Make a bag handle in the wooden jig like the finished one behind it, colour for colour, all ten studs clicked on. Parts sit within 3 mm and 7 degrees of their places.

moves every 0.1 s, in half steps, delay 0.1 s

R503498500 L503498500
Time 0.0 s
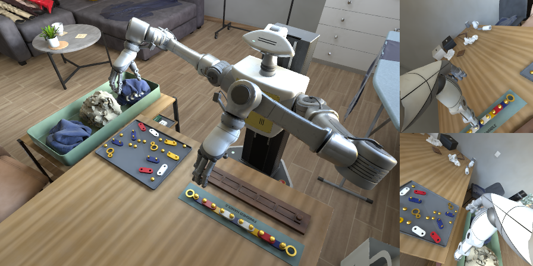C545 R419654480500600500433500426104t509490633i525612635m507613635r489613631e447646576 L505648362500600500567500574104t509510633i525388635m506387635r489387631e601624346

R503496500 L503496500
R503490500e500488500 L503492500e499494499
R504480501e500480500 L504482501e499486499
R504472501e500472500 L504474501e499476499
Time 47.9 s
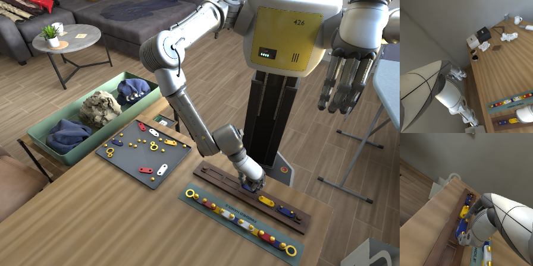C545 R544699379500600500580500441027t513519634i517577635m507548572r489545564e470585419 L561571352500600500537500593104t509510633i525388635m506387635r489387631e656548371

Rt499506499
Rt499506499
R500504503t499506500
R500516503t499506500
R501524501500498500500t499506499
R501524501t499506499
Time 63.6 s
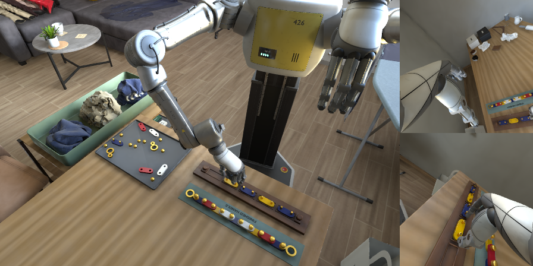C545 R527702390500600500580500440036t513515634i516586636m507547580r489544571e454589432 L561571352500600500537500593104t509510633i525388635m506387635r489387631e656548371

R429474536500496500500
R413484542500496500500
R404490545
R399496548501498499500e434542632
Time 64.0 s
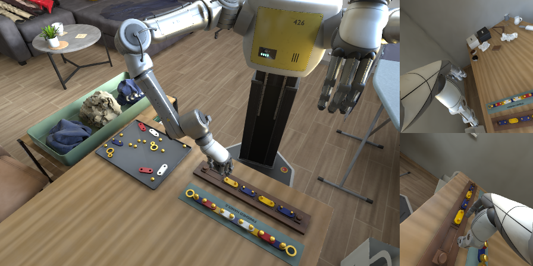C545 R510696398500600500582500443036t513515634i516587636m507547580r489544571e438588454 L561571353500600500537500593104t509510633i525388635m506387635r489387631e656548371

R396498548501496499500
R395500550500496500500
R397500550
R397500547500498500500
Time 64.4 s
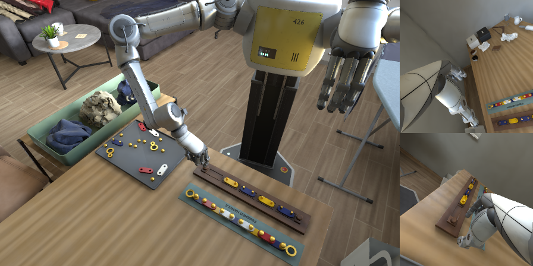C545 R488696408500600500583500445036t513515634i516587636m507547580r489544571e428594481 L561571353500600500537500593104t509510633i525388635m506387635r489387631e656548371

R397500547500496500500
R397500547
R397498547501498501500
R399498548501496501500
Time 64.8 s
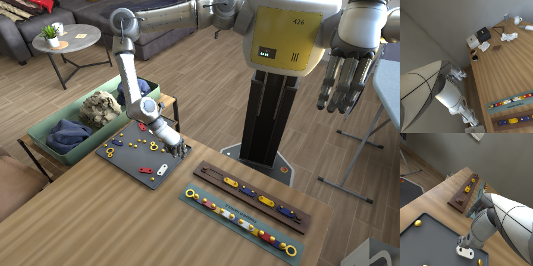C545 R468696417501600499584499446036t513515634i516587636m507547580r489544571e426595494 L561571353500600500537500593104t509510633i525388635m506387635r489387631e656548371

R399500548
R399500548500498500500
R397498547501496501500
R397498547500496503500
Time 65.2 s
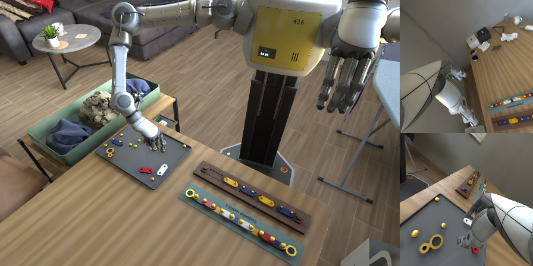C545 R443696428501600500586499449036t513515634i516587636m507547580r489544571e426593506 L561571353500600500537500593104t509510633i525388635m506387635r489387631e656548371

R399500548
R397500550501498501500
R399500548501496501500
R406504544501496501500
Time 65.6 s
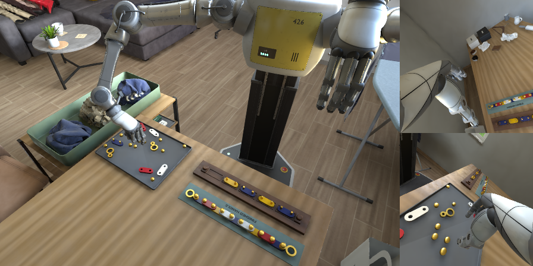C545 R423696437501600500587499450036t513515634i516587636m507547580r489544571e426594509 L561571353500600500537500593104t509510633i525388635m506387635r489387631e656548371

R417508538501496501500
R429514533
R446518526500496503500
R465522517
